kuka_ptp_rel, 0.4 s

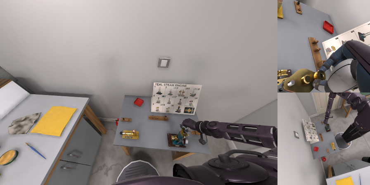R joints 18 88 -75 107 149 1 -85, 304 -355 193, 0 0 -100, 86 51 1, 5, tips 12 26 104, 13 52 105, 5 37 53, -8 34 48, -18 34 43. Torso joints 868. Base. Camera 127 -17 827, 65 -11 -75, -17 -99 0

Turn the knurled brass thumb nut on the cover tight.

PTP_REL {A1 0.71, A2 -0.31, A3 0.09, A4 -1.99, A5 -2.53, A6 -5.08, A7 -1.98}
GRIP(9.2)
SET_thumb({thumb_x -2.4, thumb_y -16.2, thumb_z 4.2})
SET_index({index_x -2.4, index_y 15.0, index_z 4.9})
SET_ring({ring_x 0.9, ring_y -0.8, ring_z 0.9})
SET_little({little_x -0.4, little_y -0.8, little_z 1.0})
